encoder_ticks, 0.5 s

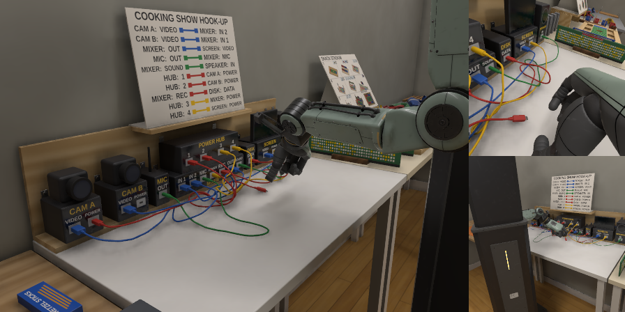R joints 71 -12 101 -32 -60 88, 145 -440 65, 25 -31 -92, -79 -61 -1, 31, tips 22 22 131, 22 90 133, 8 53 90, -13 49 80. Torso joints 821. Base. Camera 624 500 426, -33 -90 -27, -94 35 -1
2860,1914,3199,1682,1371,3049,31,22,22,131,22,90,133,8,53,90,-13,49,80,821,0,0,2048

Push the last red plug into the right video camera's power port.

2869,1922,3188,1694,1382,3030,14,23,32,129,24,77,130,8,52,90,-13,49,80,821,0,0,2048
